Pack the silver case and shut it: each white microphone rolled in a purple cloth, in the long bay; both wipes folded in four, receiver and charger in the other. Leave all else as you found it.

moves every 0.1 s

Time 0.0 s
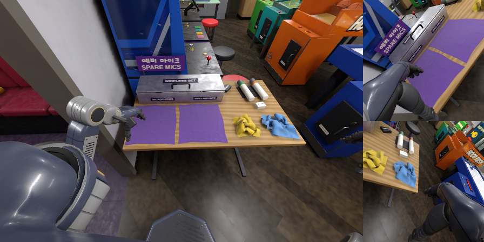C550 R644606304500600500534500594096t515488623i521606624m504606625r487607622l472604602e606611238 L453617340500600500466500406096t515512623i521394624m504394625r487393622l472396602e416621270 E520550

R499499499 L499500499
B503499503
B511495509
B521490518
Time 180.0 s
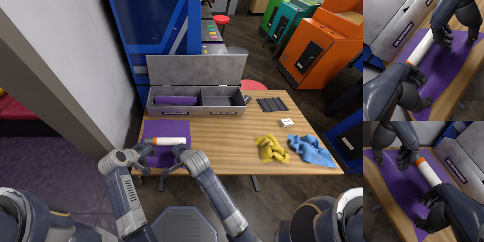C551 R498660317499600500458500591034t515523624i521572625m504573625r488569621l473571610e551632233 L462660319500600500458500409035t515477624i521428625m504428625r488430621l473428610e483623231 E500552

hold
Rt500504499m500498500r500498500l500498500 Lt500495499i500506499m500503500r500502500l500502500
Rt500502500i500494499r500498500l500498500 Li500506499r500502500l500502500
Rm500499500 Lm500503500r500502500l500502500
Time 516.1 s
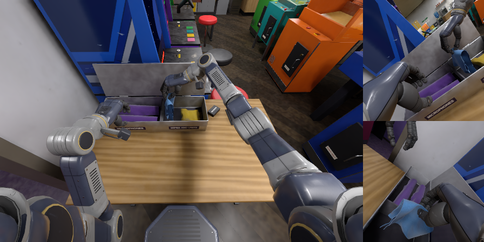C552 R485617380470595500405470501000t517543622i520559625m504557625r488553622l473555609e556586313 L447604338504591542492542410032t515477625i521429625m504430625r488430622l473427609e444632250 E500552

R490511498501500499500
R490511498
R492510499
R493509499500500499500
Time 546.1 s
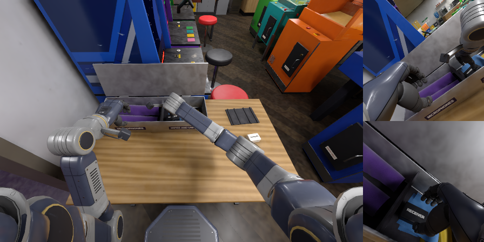C552 R489642377500600507496493600054t515512625i521581626m504581626r488582622l472584610e554607301 L447604339504591542492542410032t515477625i521429625m504430625r488430622l473427609e444632250 E500552

R502477498501500500500e503492507
R503478498502499500500
R505478497502499500500
R507478496502499500500
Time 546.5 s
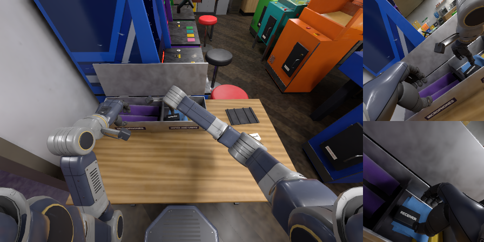C552 R491632377499600509495491599054t515512625i521581626m504581626r488582622l472584610e556605303 L447604339504591542492542410032t515477625i521429625m504430625r488430622l473427609e444632250 E500552

R508480496
R508484496501500500500
R506488497502500500500
R505491498
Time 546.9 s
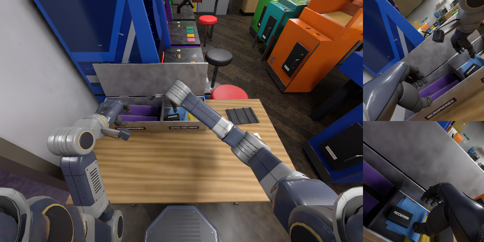C552 R493625376499599512494488599054t515512625i521581626m504581626r488582622l472584610e558604303 L447604339504591542492542410032t515477625i521429625m504430625r488430622l473427609e444632250 E500552

hold
R501498499
hold
hold
R509497496t500498500i500502500m500502500r499502500l500502500
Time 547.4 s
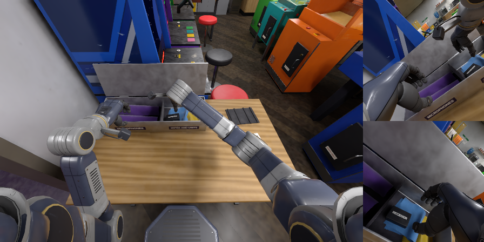C552 R494624375499599512494488599054t515512625i521581626m504581626r488582622l472584610e559604303 L447604339504591542492542410032t515477625i521429625m504430625r488430622l473427609e444632250 E500552

R520495493501499500500
R531493490502499500500e525510488
R539492488503498500500r500501500e530512483
R542493487503498501500e530514479
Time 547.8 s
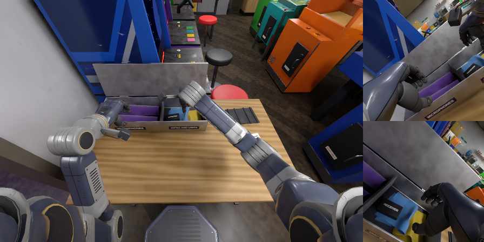C552 R504622372499599515493485599057t515510625i521583626m504583626r487584622l472586610e568608298 L447604339504591542492542410032t515477625i521429625m504430625r488430622l473427609e444632250 E500552

R542494487502498501500
R542495486502498500500
R542496486503499500500
R542498486502499500500
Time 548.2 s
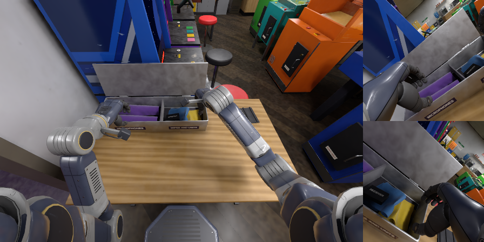C552 R525619366497598520490480598058t515510625i521583626m504583626r487584622l472586610e579615286 L447604339504591542492542410032t515477625i521429625m504430625r488430622l473427609e443632250 E500552

R542499486501498500500e518509472
R542500486
R543501485499499499500
R543502485
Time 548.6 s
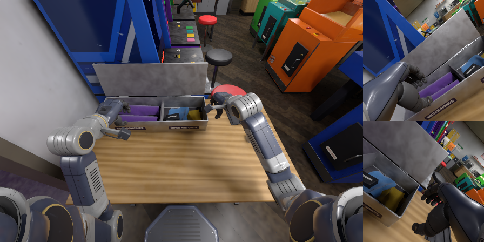C552 R541619361497598521488479597058t515510625i521583626m504583626r487584622l472586610e585620273 L447604339504591542492542410032t515477625i521429625m504430625r488430622l473427609e443632250 E500552

R543502484499499500500
R542503484499498500500
R542504485e506503476
R542505485498499500500
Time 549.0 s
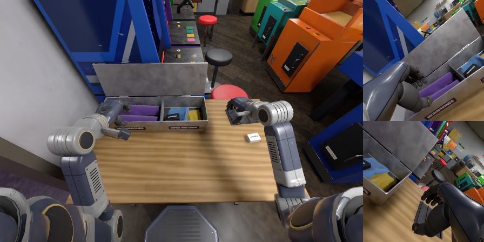C552 R562621354497598519486480597058t515510625i521583626m504583626r487584622l472586610e587623260 L447604339504591542492542410032t515477625i521429625m504430625r488430622l473427609e443632250 E500552

R540506486498499499500
R538507488498499499500
R536509489498499500500
R534515490498499500500
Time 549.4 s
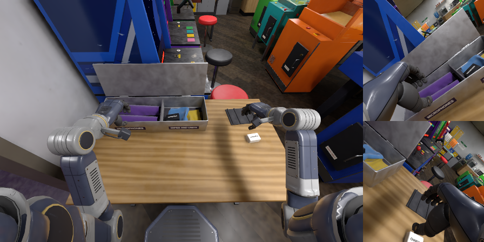C552 R579624349497599517484483597058t515510625i521583626m504583626r487584622l472586610e588624253 L447604339504591542492542410032t515477625i521429625m504430625r488430622l473427609e443632250 E500552

R532522491497499499500
R528525493496500499500
R523525495497500499500
R516521496498500499500
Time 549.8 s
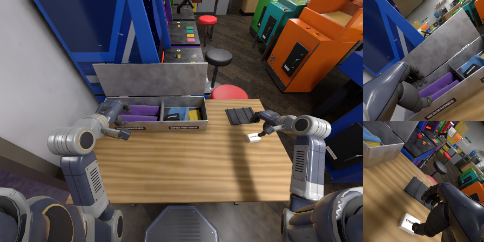C552 R591635346498599512483488598058t515510625i521583626m504583626r487584622l472586610e586625249 L447604339504591542492542410032t515477625i521429625m504430625r488430622l473427609e443632250 E500552

R511515497498500500500e502499496
R506507498
hold
hold
